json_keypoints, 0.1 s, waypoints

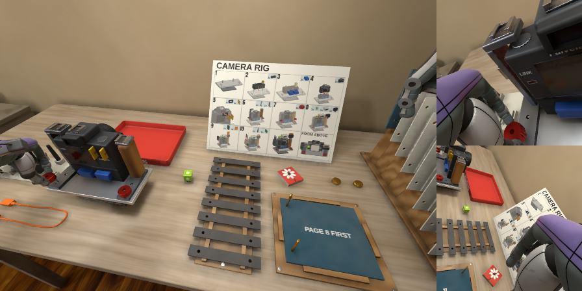R 388 -272 320, 0 0 -100, 76 64 0, 22, tips 15 21 124, 15 72 125, 6 43 74, -10 40 66. L 477 410 105, 5 2 -100, -91 -41 -5, 11, tips 15 -29 124, 16 -66 125, 6 -45 63, -10 -42 56. Base. Head 0 40. Camera 190 0 439, 77 0 -64, 0 -100 0
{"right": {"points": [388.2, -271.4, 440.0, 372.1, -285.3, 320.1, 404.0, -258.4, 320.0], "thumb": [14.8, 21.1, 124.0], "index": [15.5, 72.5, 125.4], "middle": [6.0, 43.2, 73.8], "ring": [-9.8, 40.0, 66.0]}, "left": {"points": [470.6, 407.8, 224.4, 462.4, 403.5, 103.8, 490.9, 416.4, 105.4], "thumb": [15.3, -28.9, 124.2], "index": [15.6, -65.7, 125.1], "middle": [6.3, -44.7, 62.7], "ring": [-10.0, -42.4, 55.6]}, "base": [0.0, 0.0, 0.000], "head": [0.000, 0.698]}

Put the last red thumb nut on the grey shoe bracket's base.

{"right": {"points": [387.4, -270.4, 440.1, 371.5, -284.2, 320.1, 403.9, -257.6, 320.1], "thumb": [14.5, 20.8, 124.0], "index": [15.7, 72.6, 125.4], "middle": [5.9, 43.4, 72.9], "ring": [-9.8, 39.8, 65.6]}, "left": {"points": [478.1, 405.7, 220.4, 475.6, 403.8, 100.0, 493.7, 412.1, 101.2], "thumb": [16.4, -46.4, 119.1], "index": [18.3, -48.2, 120.1]}, "base": [-0.3, 0.3, -0.001], "head": [-0.009, 0.697]}
